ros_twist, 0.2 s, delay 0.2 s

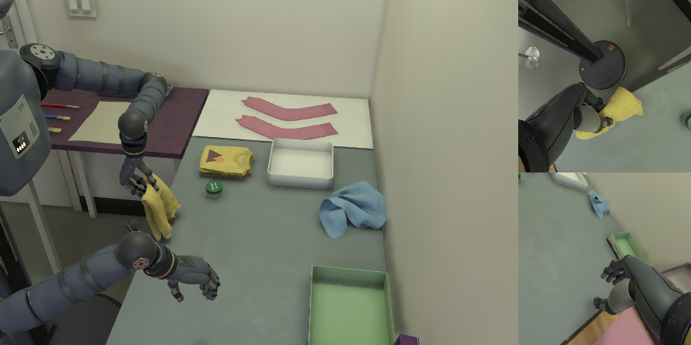R 579 -247 148, -1 0 -100, 82 57 -1, 40, tips 15 19 125, 21 74 125, 4 74 125, -13 75 122, -28 77 109. L 382 105 142, 54 4 -84, 84 7 54, 1, tips 14 -35 126, 22 -51 126, 5 -51 126, -13 -47 122, -27 -48 110. Base. Camera 802 -962 1042, -8 79 -60, 99 11 1

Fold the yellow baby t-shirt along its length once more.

right_twist: {linear: {x: 0.000, y: 0.000, z: 0.000}, angular: {x: 0.00, y: 0.00, z: 0.00}}
right_gripper: {position: 0.041}
right_thumb: {thumb_x: 0.000, thumb_y: 0.000, thumb_z: 0.000}
right_index: {index_x: 0.000, index_y: 0.000, index_z: 0.000}
right_middle: {middle_x: 0.000, middle_y: 0.000, middle_z: 0.000}
right_ring: {ring_x: 0.000, ring_y: 0.000, ring_z: 0.000}
right_little: {little_x: 0.000, little_y: 0.000, little_z: 0.000}
left_twist: {linear: {x: 0.034, y: 0.004, z: 0.069}, angular: {x: -0.05, y: 0.43, z: 0.03}}
left_gripper: {position: 0.000}
left_thumb: {thumb_x: 0.000, thumb_y: 0.000, thumb_z: 0.000}
left_index: {index_x: 0.000, index_y: 0.000, index_z: 0.000}
left_middle: {middle_x: 0.000, middle_y: 0.000, middle_z: 0.000}
left_ring: {ring_x: 0.000, ring_y: 0.000, ring_z: 0.000}
left_little: {little_x: 0.000, little_y: 0.000, little_z: 0.000}
cmd_vel: {linear: {x: 0.000, y: 0.000}, angular: {z: 0.00}}
